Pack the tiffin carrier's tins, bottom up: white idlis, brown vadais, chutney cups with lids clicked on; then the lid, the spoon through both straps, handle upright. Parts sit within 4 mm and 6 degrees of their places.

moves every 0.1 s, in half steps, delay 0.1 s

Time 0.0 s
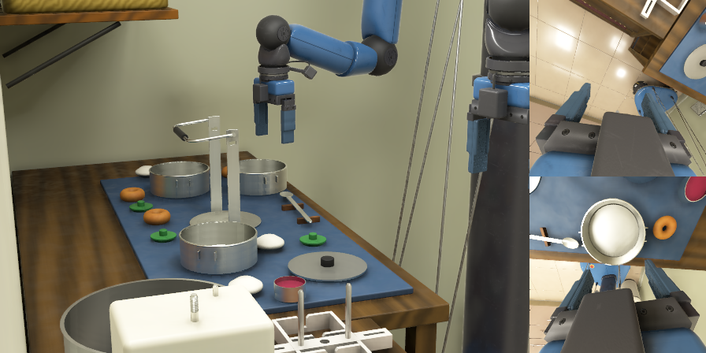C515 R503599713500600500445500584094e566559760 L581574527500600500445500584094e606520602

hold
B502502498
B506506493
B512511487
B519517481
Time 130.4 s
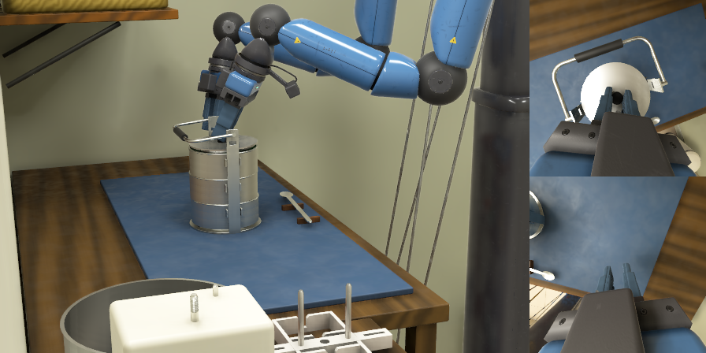C515 R468596723481597482432500573021e557556729 L477584646458590509521500598021e578554629

L501500498
hold
hold
hold
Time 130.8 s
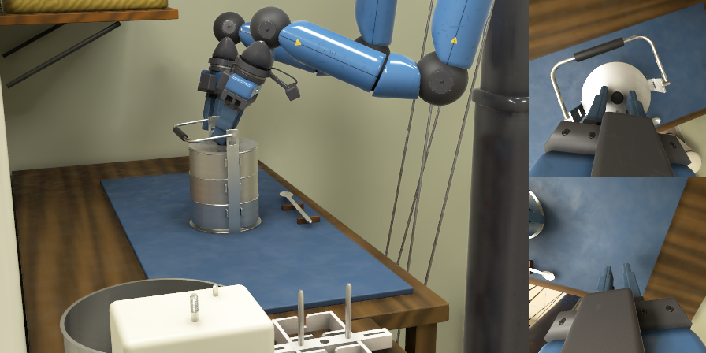C515 R468596723481597482432500573021e557556729 L477585646458590509521500598036e578554629

hold
R513504486497490501526 L500478500
R530510468494478504500 L503456497
R552518446490464509500 L516442472499492497500
R570524425486450510500 L534438444498484495500
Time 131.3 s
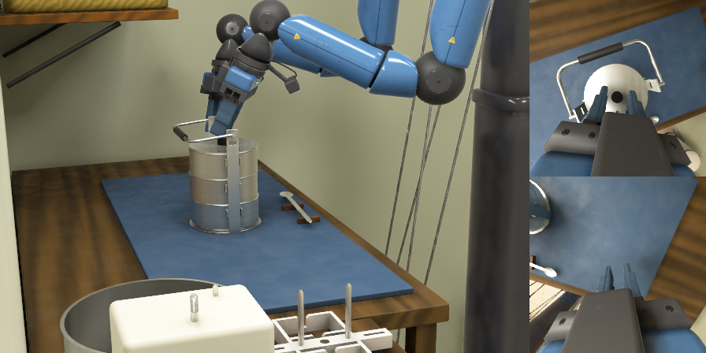C515 R471598720481596479426500567022e561556729 L477580646458590509521500598036e577554629

R580528413482442509500 L548458415496478494500
R585530411480440508500 L560486394496474492500
R587530412481440506500 L560516387499474491500
R587532413480440504500 L558538387501476492500
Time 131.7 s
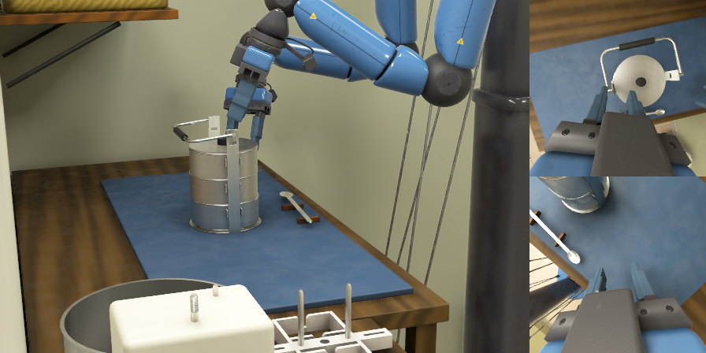C515 R488604702487591460405500531047e575556729 L487571628461592500506502600036e581555627

R584532417478440501500 L557548389501478492500
R577532425481446500500 L558548391501478490500
R554534449486464497500 L559546389501476490500
R528534474492480497500 L559544389501476492500
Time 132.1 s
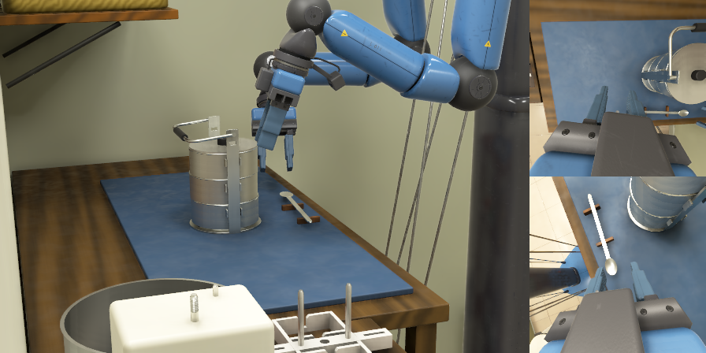C515 R506611683507584446401500487047e580555732 L500580604468595496488501599036e590556624

R510520491 L557546395503478492500
L552548404503482492500
R500500500 L536548432499486496500
L521542463499492497500
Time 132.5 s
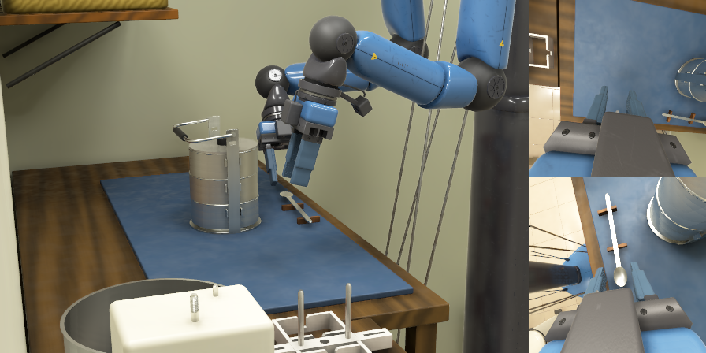C515 R510616680513582444402500479047e579555733 L512590581474596493473499596036e594556624

L509524486
L503508497
hold
L500500500
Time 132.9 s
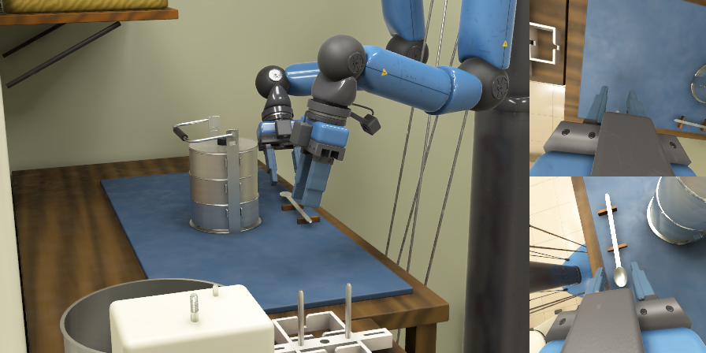C515 R510616680512582444402500479047e579555733 L515596576475597492470500595036e595556624

hold
hold
hold
R501500498 L498500499
hold
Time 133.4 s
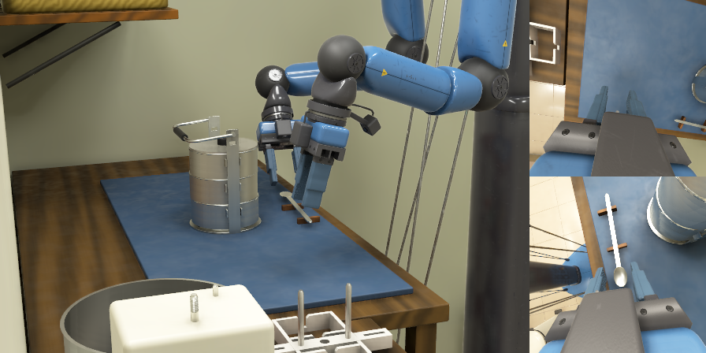C515 R510616680512582444402500479047e579555733 L515596576475597492469500595036e595556624

hold
hold
R499514502
R499528504497498501500
R499532504
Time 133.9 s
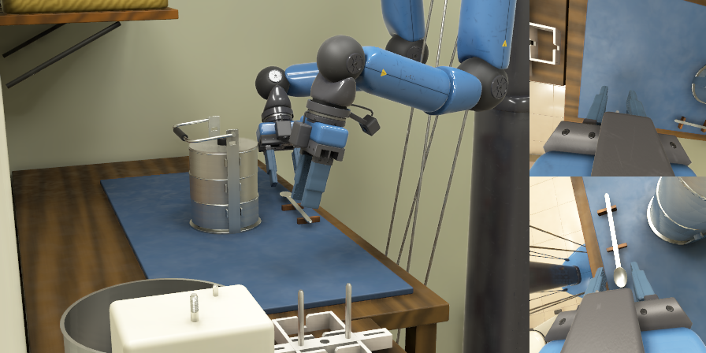C515 R510617680512582444402500479047e579555733 L515596576475597492469500595036e594556624

R499530502
R500520500
hold
hold
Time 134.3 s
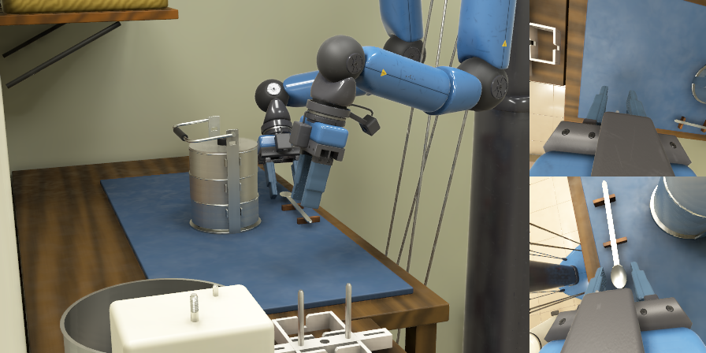C515 R510623680513581443402500478047e578555732 L515596576475597492469500595036e594556624

R502498501502500501460
R502498501502500501460
R500500500500500500460
hold
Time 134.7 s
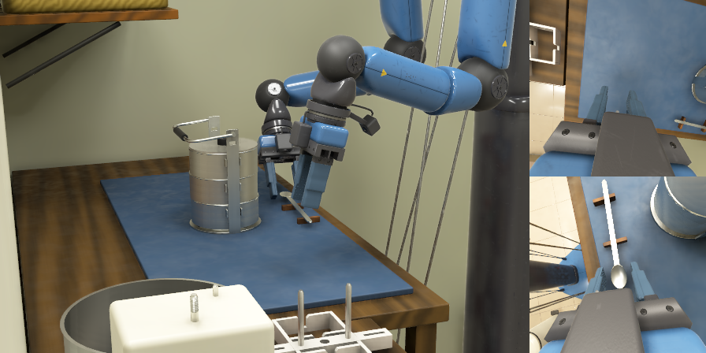C515 R510623680512582444402500478047e578555732 L515596576475597492469500595036e594556624

R500500500
R502500501500500500464
hold
hold
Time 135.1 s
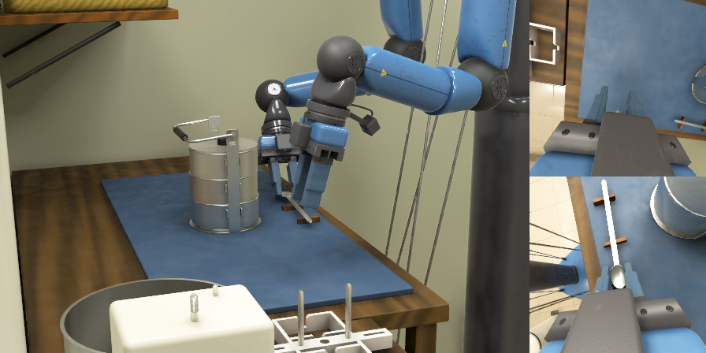C515 R510623680512582444402500478026e578555732 L515596576475597492469500595036e594556624

hold
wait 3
R500480500
R495460502
R478446516499496502500
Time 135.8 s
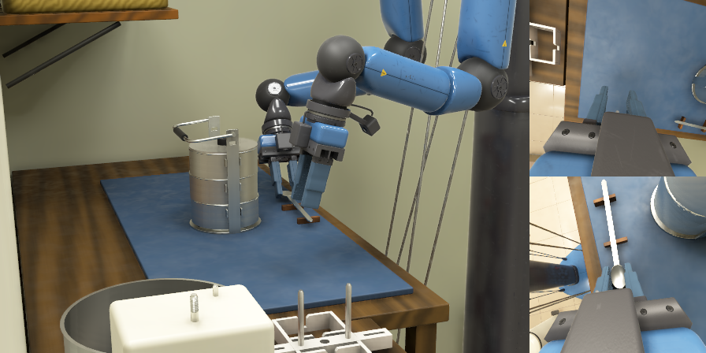C515 R510622680512582444402500478026e578555732 L515596576475597492469500595036e594556624

R457442532499492502500
R438444546499488504500
R426450557499486504500
R422454560499484502500
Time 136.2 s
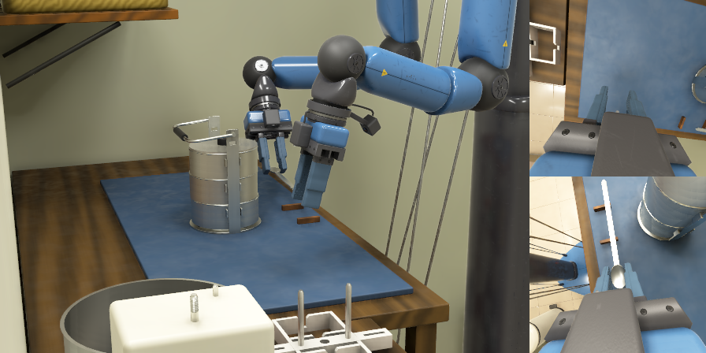C515 R502610687514582444404497473026e572556730 L515596576475597492469500595036e594556624

R422454560499486502500
R419454559498490506500
R417456558497496508500
R416458554499502508500
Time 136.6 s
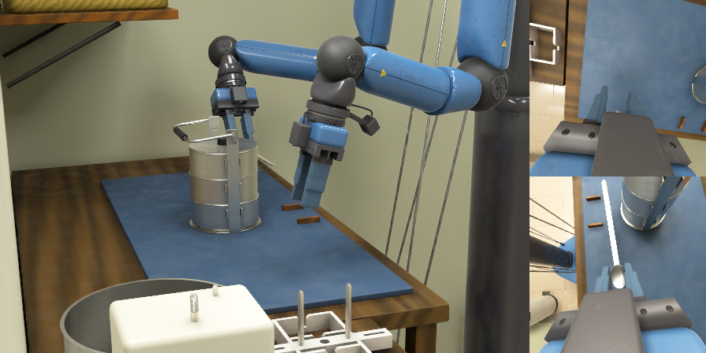C515 R484599700517581444407494463026e554556729 L515596576475597492469500595036e594556624

R414454547499506508500
R420448536498508506500
R429446522497508501500
R453456503498506499500
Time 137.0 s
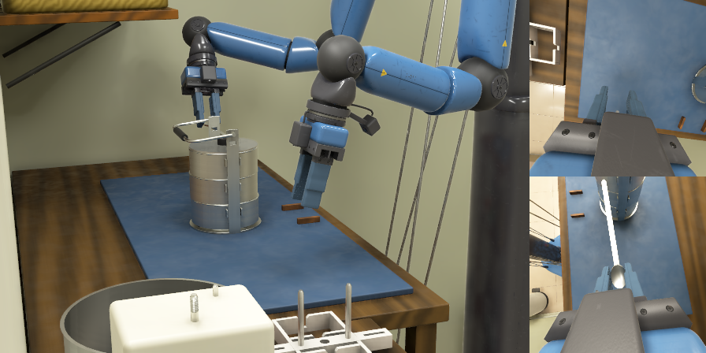C515 R465589711511581443406489467026e537552733 L515596576475597492469500595036e594556624

R477472488500504500500
R494488487
hold
R501498498
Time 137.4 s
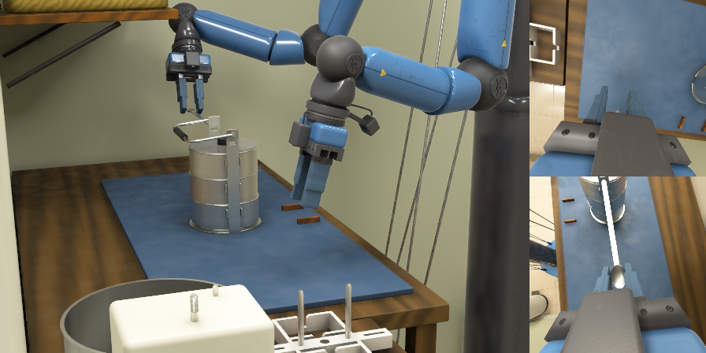C515 R458582710509581442405489469026e531550733 L515596576475597492469500595036e594556624

R500500500498500499500
R500500500
hold
R502502494
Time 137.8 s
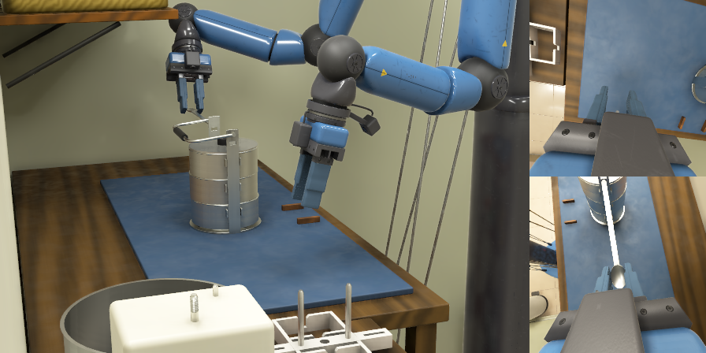C515 R458582710509581442405489470026e531550733 L515596576475597492469500595036e594556624

R504504489
R505502485500502500500
R506500483
R506498483
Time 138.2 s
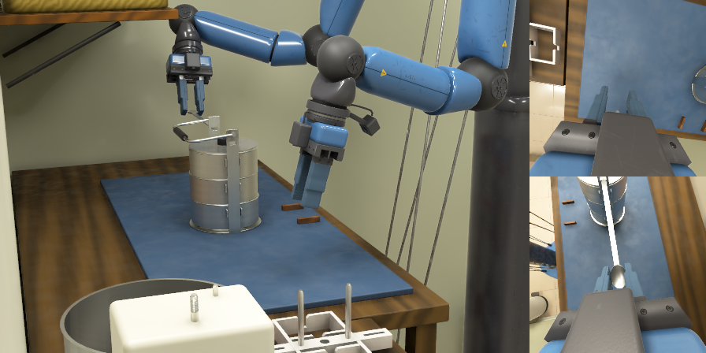C515 R459583708509581442405489470026e532550732 L515596576475597492469500595036e594556624

R505498485
R503500491501500498500
hold
hold
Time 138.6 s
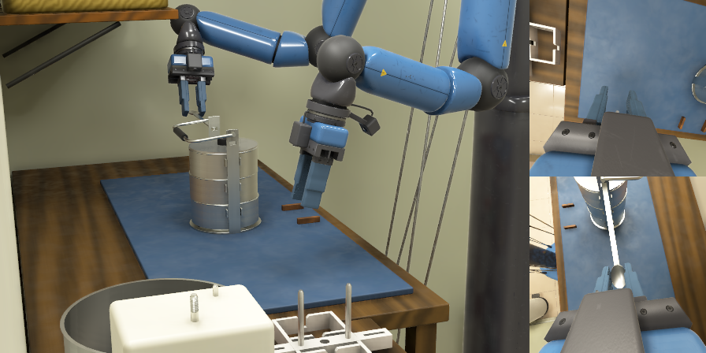C515 R460583704509581442405490470026e533551731 L515596576475597492469500595036e594556624

hold
R509498480
R517498455501500498500
R522498436502498494500
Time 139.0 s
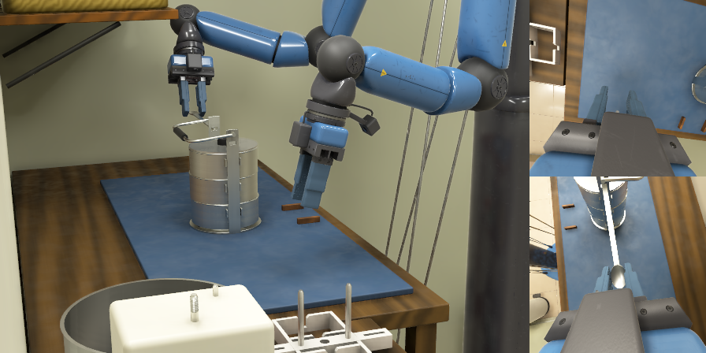C515 R461583703510581442405490470026e533551731 L515596576475597492469500595036e594556624

R523498426500498494500
R524500424500500494500
R525498426502500494500
R522498436501500496500
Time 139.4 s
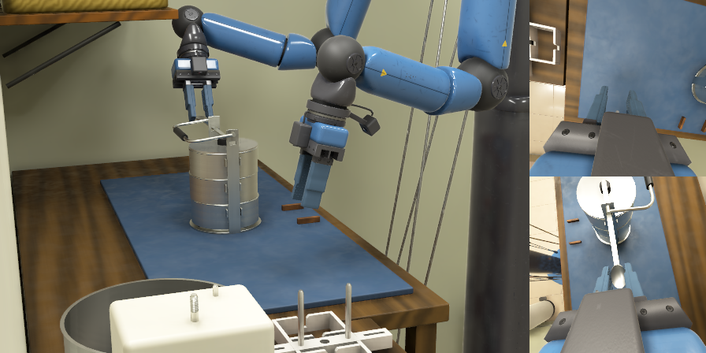C515 R466583687514581443405495470026e536552726 L515596576475597492469500595036e594556624

R518500449499500496500
R509498474
R501498492
hold
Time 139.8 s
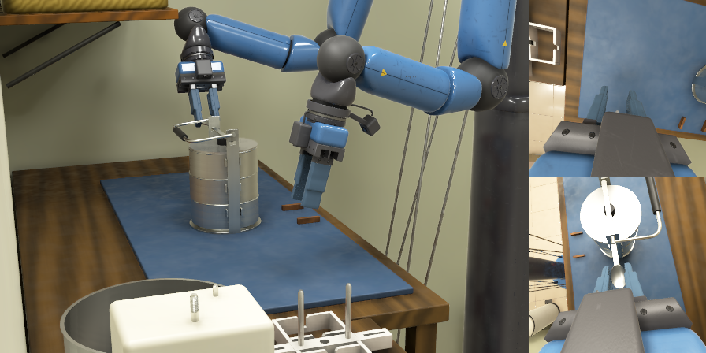C515 R469583676516581444405498469026e537552723 L515596576475597492469500595036e594556624

hold
R503498492
R506498483503502499500
R508500477
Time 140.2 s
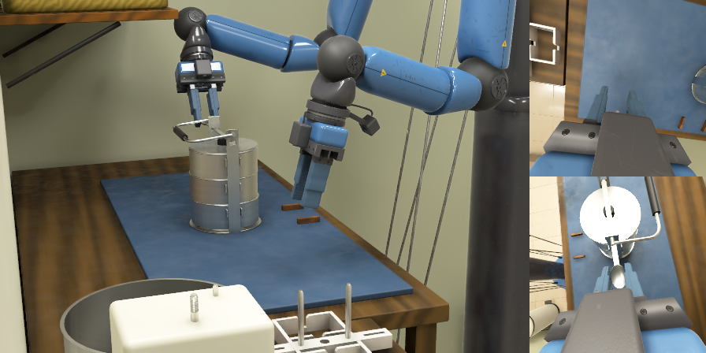C515 R469583675516581444405498469026e537552723 L515596576475597492469500595036e594556624

R508500475501500498500
R508500475
R507500479
R504500489
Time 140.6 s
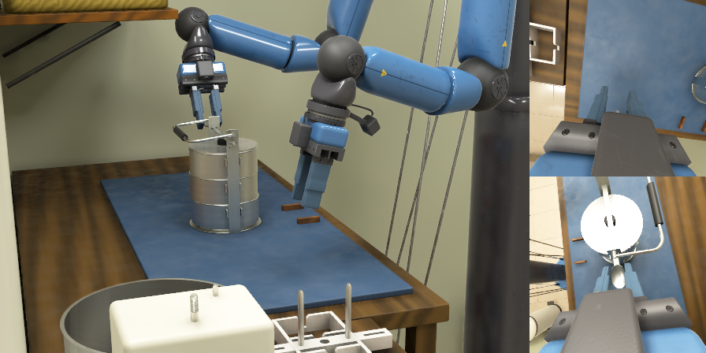C515 R471583670517582445405499470026e537552722 L515596576475597492469500595036e594556624

R501498496
hold
hold
R500502500501500498515
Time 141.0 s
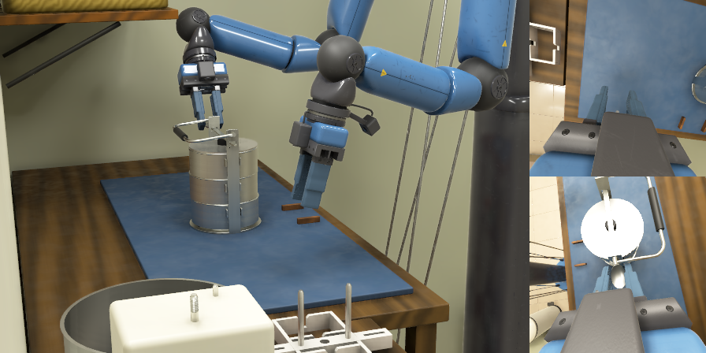C515 R472583668517582445405499470026e537552721 L515596576475597492469500595036e594556624

R501504498499498497500
hold
hold
hold
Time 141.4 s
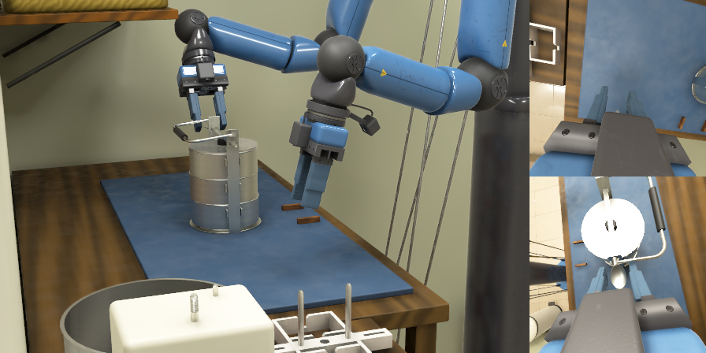C515 R472584668518581445405500469041e537552721 L515596576475597492469500595036e594556624

hold
R500500500
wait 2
R497484508
R495468515502502501500
R493458508506508506500
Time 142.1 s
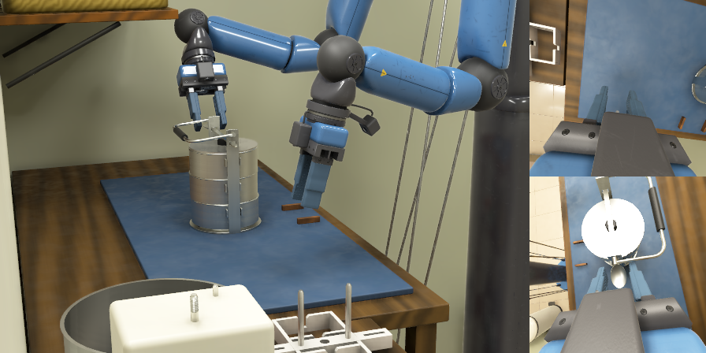C515 R471582668518581445405500469041e536552721 L515596576475597492469500595036e594556624

R490456492511514517500
R483460463524516529500
R478466433533516539489
R476480416538512545500
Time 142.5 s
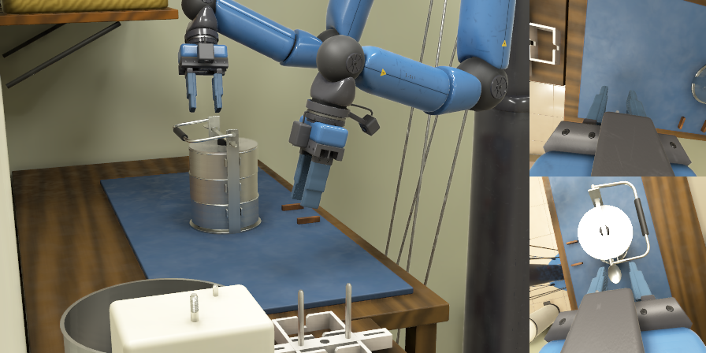C515 R469573666502588452403490478041e537552719 L515596576475597492469500595036e594556624

R474498409538506545500 L501500498
R474506415535502540500
R478510427529498533500
R486518455518498523500
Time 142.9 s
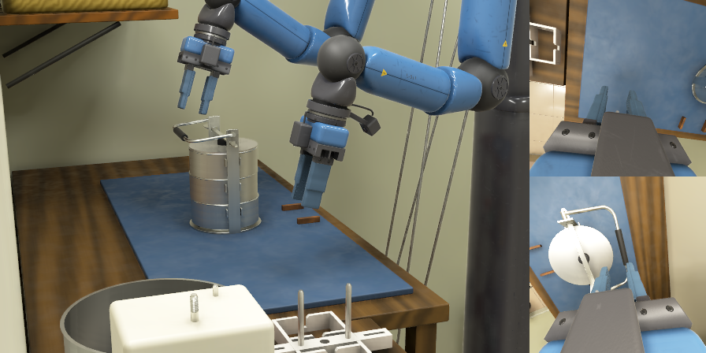C515 R463571647470593479409466477030e537549706 L515596576475597492469500595036e594556624

R494526481509498511500
R498518495
hold
hold
